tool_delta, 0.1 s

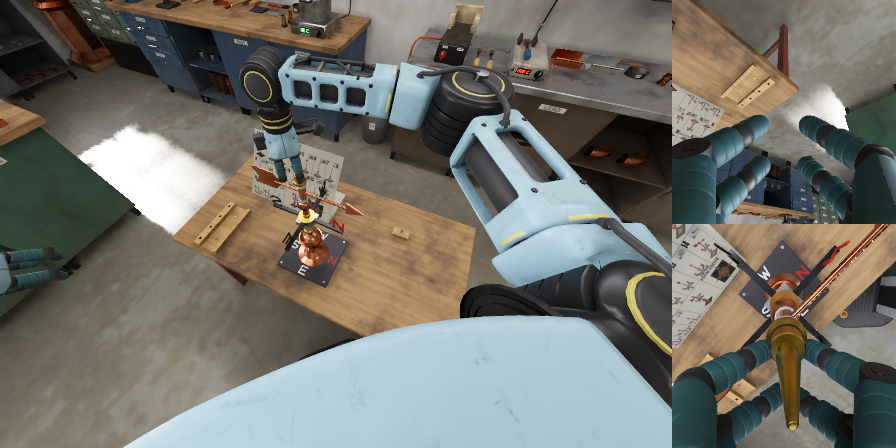R -112 398 396, 0 100 0, 31 -1 -95, 17, tips 19 -14 129, 19 19 131, -19 6 127, -19 -4 127. L -525 384 147, -17 87 47, -94 0 -34, 21, tips 19 19 131, 19 -19 131, -19 -19 131, -19 19 131. Base. Camera 853, 0 84 54, 100 0 0

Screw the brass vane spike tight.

R503489499501500562485t500522489i500463480m500477485r500523485 L500500500500500500499i500500500m500499500r500500500 B500500500
